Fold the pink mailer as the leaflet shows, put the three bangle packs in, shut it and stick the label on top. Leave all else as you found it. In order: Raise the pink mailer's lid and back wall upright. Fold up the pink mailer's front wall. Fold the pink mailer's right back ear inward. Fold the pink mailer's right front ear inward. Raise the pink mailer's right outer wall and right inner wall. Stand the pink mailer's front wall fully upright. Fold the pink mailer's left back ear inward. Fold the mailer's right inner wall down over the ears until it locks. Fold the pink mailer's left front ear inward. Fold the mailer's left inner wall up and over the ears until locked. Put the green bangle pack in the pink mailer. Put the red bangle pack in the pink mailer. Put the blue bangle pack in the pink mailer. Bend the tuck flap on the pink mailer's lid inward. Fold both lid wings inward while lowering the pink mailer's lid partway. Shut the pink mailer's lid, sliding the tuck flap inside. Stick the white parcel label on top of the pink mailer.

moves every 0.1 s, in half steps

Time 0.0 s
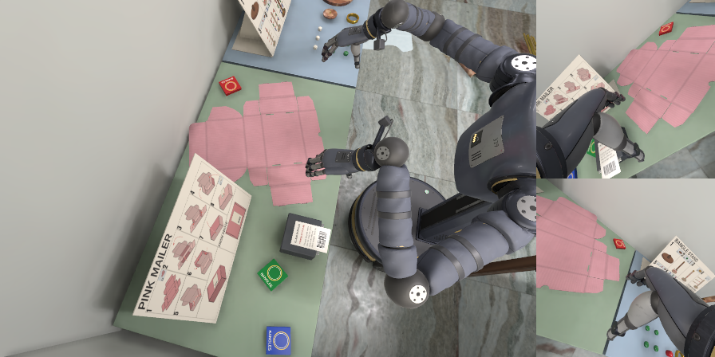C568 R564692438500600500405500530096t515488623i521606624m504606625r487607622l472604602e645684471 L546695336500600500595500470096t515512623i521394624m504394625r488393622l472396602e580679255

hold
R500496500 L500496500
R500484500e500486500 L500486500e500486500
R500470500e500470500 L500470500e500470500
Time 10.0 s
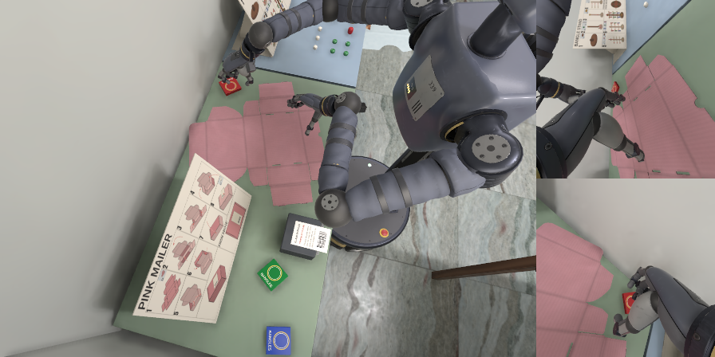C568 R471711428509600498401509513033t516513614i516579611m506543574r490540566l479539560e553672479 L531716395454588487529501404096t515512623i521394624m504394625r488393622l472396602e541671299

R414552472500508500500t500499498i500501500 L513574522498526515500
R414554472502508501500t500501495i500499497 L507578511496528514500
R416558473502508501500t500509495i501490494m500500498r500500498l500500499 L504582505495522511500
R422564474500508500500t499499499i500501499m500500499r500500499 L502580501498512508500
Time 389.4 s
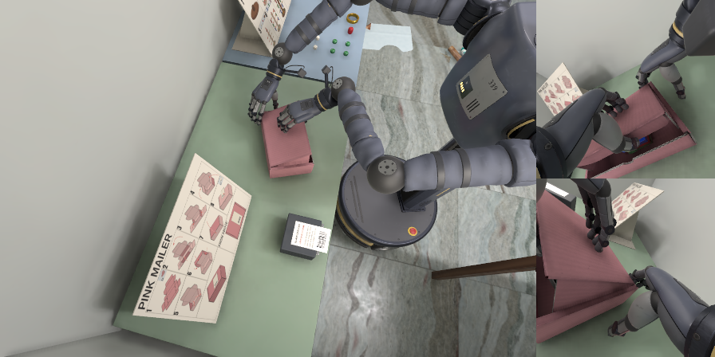C568 R500734412501596474437480425094t515493624i521602625m504601625r488602622l473600605e573648468 L522719393479598497597521515060t514492625i521418625m504416624r488421622l473419609e574666319

L507518497i500499500
Lt501497500i500499500
Ri501499500 L499510497500498496500t500497500
Lm500501501
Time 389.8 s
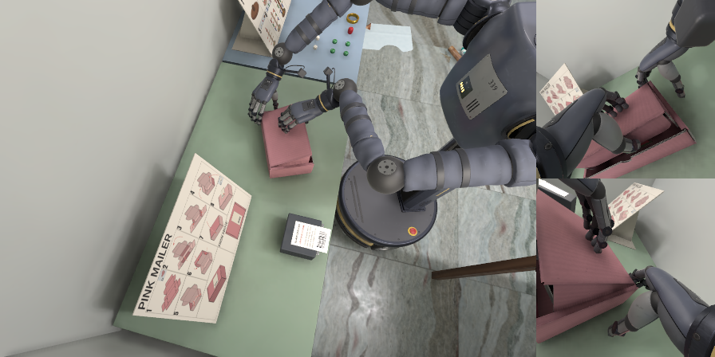C568 R500734412501596473437480425093t515493624i521601625m504601625r488602622l473600605e573648468 L523720393478597497596522515064t515496624i521417625m504415625r488420622l473419609e574667319

Lt500496500
hold
Ri501500501 Li500499500
hold
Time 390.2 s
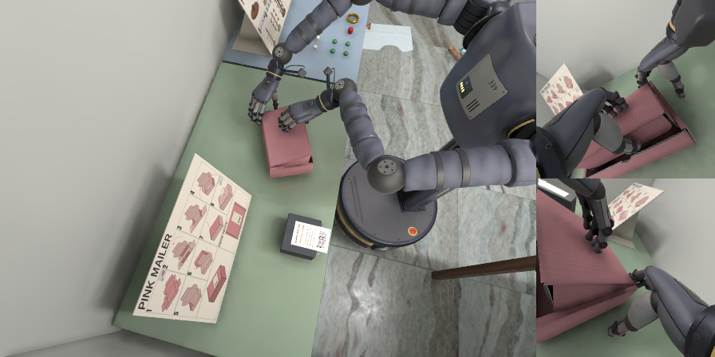C568 R500733412501596473437480425094t515493624i521603625m504601625r488602622l473600605e573648468 L523720393478597497596522515066t515497624i521416625m504415625r488420622l473419609e574667320

Lt500495500
R500502500500498500500i501497501 L502510497502500485500t500496500m500501501r500499500l500498500
Ri501496501 L508512498503500472500t500497500i500497500m500498501r500494500l500497500
L511512497505498465500t500498500i499496500m499497500r500491500l500491500
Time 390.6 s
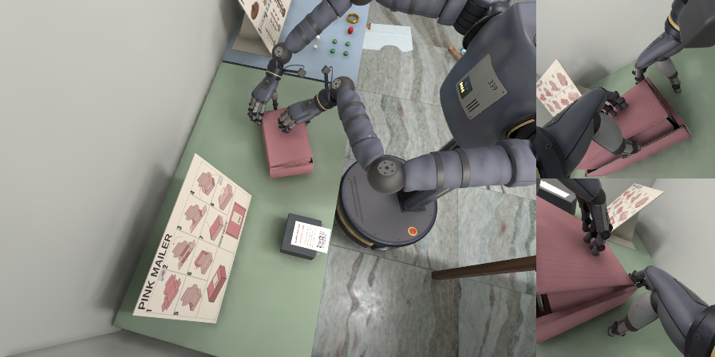C568 R500733412501596473437480425094t515493624i521602625m504601625r488602622l473600605e573648468 L524720393489599498598511515071t514498624i522413625m505411625r488416622l473416609e574667319

Ri501496501 L510512499506498464500t500498500i499495500m499497500r500491500l500494500
Ri501497500 L504514498506500464500t501499501i500495500m499498501r500494500l500496499e498494503
L499514497505500465500t501500501i500496500m499499501r500496500l500496499
L490510497504500474500t500502500i500496500m499499501r500497500l500495498
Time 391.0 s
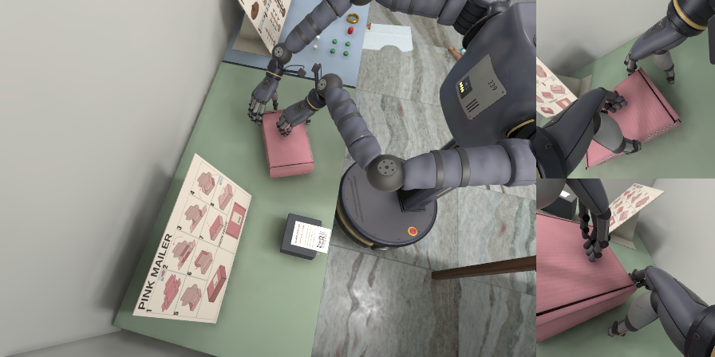C568 R500734412501596473437480425092t515493624i522599625m504601625r488602622l473600605e573648468 L525722393513599502598487515074t515497625i521408625m504408625r488408622l473410609e574666320

L483510497503500483500t500503500i500497500m499497501r500496500l499493497
Ri500500501 L475510494t500503500i500496500m499495501
Ri500500501 L469516493501498498500t500502500i500493499m500494500
L474528493498498508500t500502500i500489499m500491500r500498500l500496498
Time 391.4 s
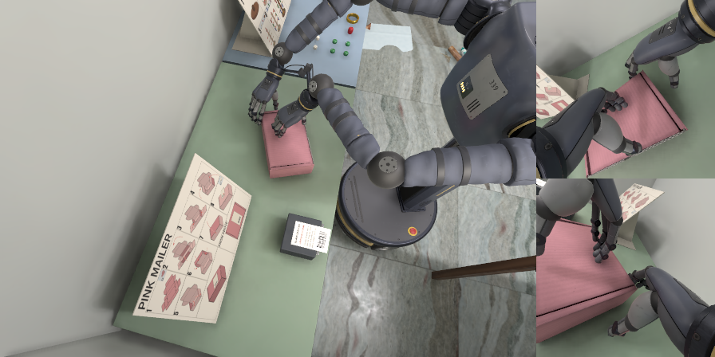C568 R500733412501596473437480425094t515493624i521602625m504601625r488602622l473600605e573648468 L521722393516599503597484515074t515500625i521412626m504410625r487405622l473408608e574665322

L484540495497500517500i501487499m500489500
Ri500497501 L493542496497500512500i501483498m500488500
Ri501496501 L494538494i502479497m500489500l499496498
Li502477497m500490501
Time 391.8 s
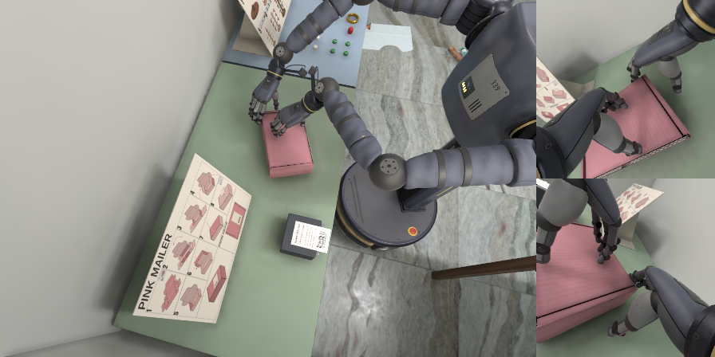C568 R500733412500596474437480425094t515493624i520603625m504601625r488602622l473600605e573648468 L519723393503600502599497515078t515502625i520413626m503405625r487404622l473407608e574667322

Ri502494501 Li503475496m500492501
Li502477496
Ri502496501 Li500499500m500490502
R497502501t500504501m500498500r500498500l500498501 L500528493t500499500i499509502m500498503r500501500l499504501
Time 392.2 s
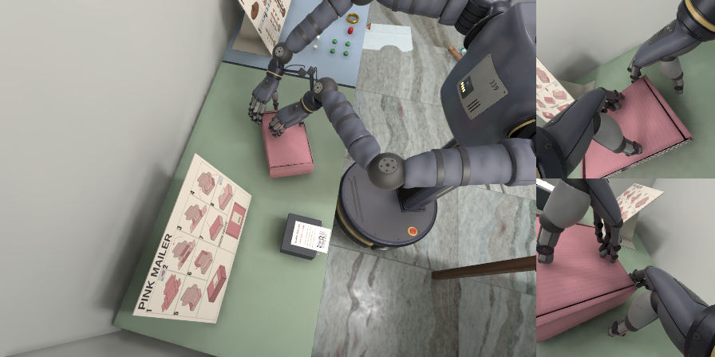C568 R500733412500596473437480425093t515493624i521601625m504601625r488602622l473600605e573648468 L518724393503600501599497515086t515502625i522394624m504407623r487404622l473407608e574667322

R495484501t500513500i501499500m500490500r500489500l500491504 L500494493t500490500i499519503m500511503r500510500l499512502
R491458504t500513500i500499500m500488500r500488500l500490504 L502450489t500489500i499516501m500513502r500511500l499513501e489472487
R490440505500498500500t500510500m500488500r500488500l500489503 L514428466502500497500t500490500i500513500r500511500e488462451
R495436504502494501500t500511500m500488500r500488500l500488501e504464509 L531430437501502505500t500490500i500511500m500513500r500511500l500508499
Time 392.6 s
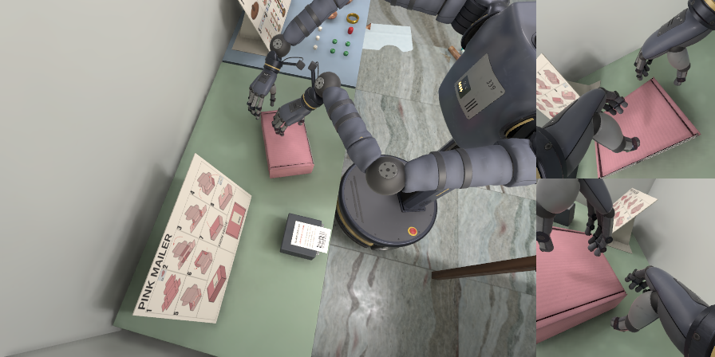C568 R498724414501596474438480424072t515507625i521600625m504587626r488587622l473585610e573642470 L520713387505600501599495515058t515491625i521414625m504420626r488416622l472422609e573662317

R501436503507484504500t500512500m500488500r500488500l499492499e501466505 L542454415501506517500t500490500i500512500m500511500r500512500l500504500
R505440503511474505500t500510500m500488500r500488500l499495498e501468503 L544476405502508524500t500491500i500512500m500506500r500511500l500505500
R515448509514468504500t500509500m500489500r500489500l499493499e508470510 L546488401502510527500r500506500l500502500
R533460515516468505500t500507500m500494500r500495500l500495500e512472519 L547490402501510529500t500493499m500503499r500504500
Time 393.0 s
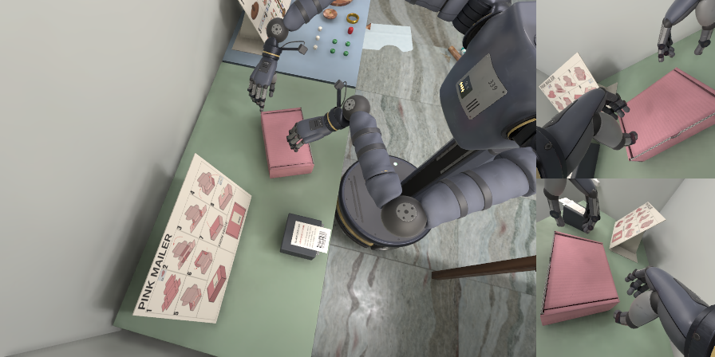C568 R501712415502598483455485412051t515520625i521600625m504572626r488572622l472575609e574635471 L529708366486599503599514509038t515480625i521427625m504429626r488428622l472427609e577660291

R543464517515468507500t500502500m500497500r500497500l500496500e516470524 L547488402500510531500t500499500m500501500
R550470518513468506500t500503500 L547488402501510529500t500495499i500503499m500502499
R552472518514468504500t500506498i500494501m500497499r500507500l500507500e519476526 L547490402501510529500t501481496i500511498m500505499
R551476517514468504500t500501500i500498500m500499500r500501500l500499500e523482528 L546498401501510529500t500498500i500501500m500501500
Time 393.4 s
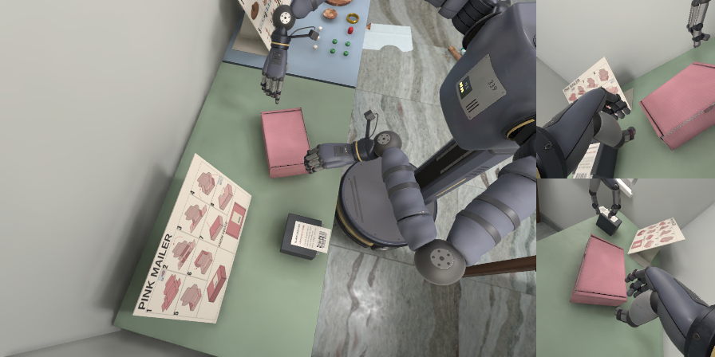C568 R512705420500600494479494403042t515525624i521597626m504569625r488575622l472577609e578629477 L539705345463593505593537502019t515468623i521434624m504433625r488430622l472427609e592660266

R533484511510478503500t500499500i500491500r500498500 L535510404501510529500i500499501m500498501
Ri500490499m500501500 L524526407501510529500
R502500501i500489500 L521528419502508524500m500498500
Ri500488500 L522520436500506519500e574490456
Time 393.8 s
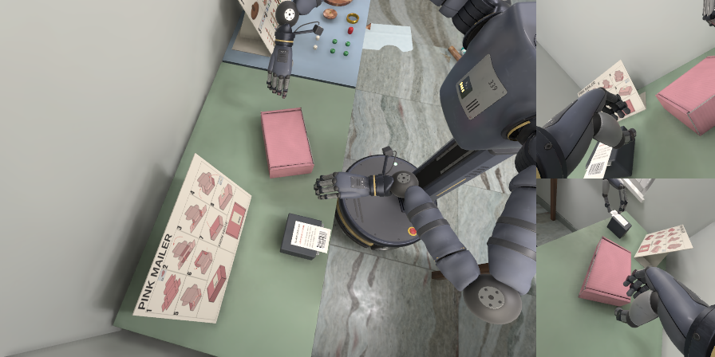C568 R515704421499600497485497401040t515523624i521586625m504570625r488571622l472572609e580627480 L544709328448585508585553497030t515475624i521430625m504430625r488430622l472427609e614661248

Ri500488500 L522516448500504516500t500501500
Rt500501500i500488500 L523514451502504515500
Rt501510498i500497499m500497499 L527510451502504515500
Rt500501500i500499500m500500501 L532504451500504516500
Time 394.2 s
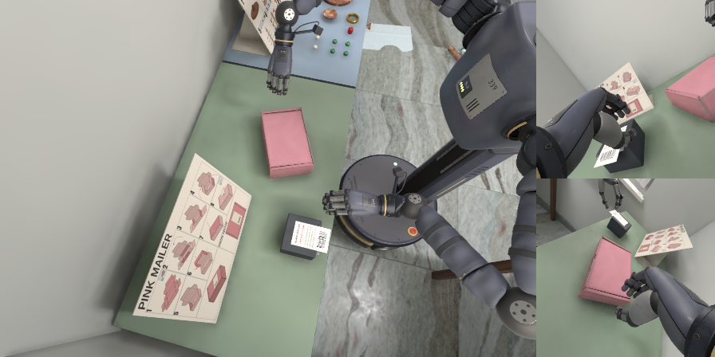C568 R514704421500600497485497401028t516528623i521574625m504568625r488571622l472572609e580627480 L550711316437577511577564494031t515476624i521430625m504430625r488430622l472427609e628658242

Rt500504499i500496500m500499500 L533500452501506514500
Rt501513497i500489499m500496499 L533500452502506515500
Rt499496501i500497500m500501500 L537508436501506522500
L539518416501508526500
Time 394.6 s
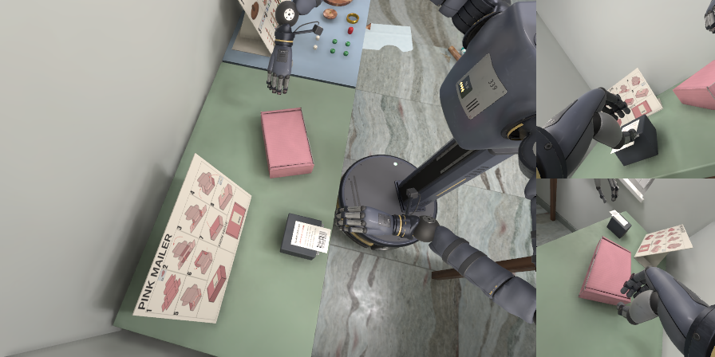C568 R514704421500600496485496401022t515530623i521568625m504568625r488571622l472572609e580627480 L558712303427567514566574491031t515476624i521430625m504430625r488430622l472427609e641653238

Rt499490502 L542524404501510529500
L541524405503510530500
L530516439502508520500
hold
